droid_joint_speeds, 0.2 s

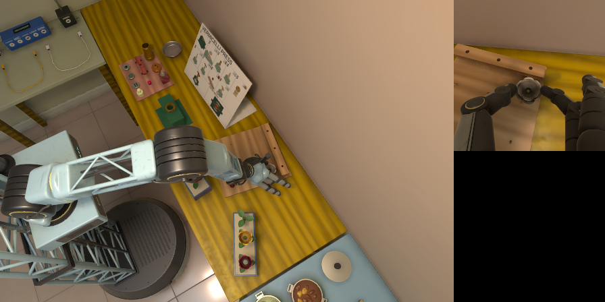R joints 26 63 13 106 -7 -26 72, 809 -160 91, 63 -1 -78, 2 -100 3, 45, tips 0 -36 176, 30 107 171, 0 32 177, -30 108 170. Torso joints 716. Base. Camera 468 -498 1401, 16 36 -92, 87 -49 -4

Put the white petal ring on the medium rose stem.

[0.00, -0.03, 0.00, 0.02, 0.02, 0.01, 0.01, 0.80, 0.000, 0.000, 0.000, 0.000, -0.008, 0.005, 0.000, 0.000, 0.000, 0.000, -0.025, 0.012, 0.000, 0.000, 0.000, 0.00]
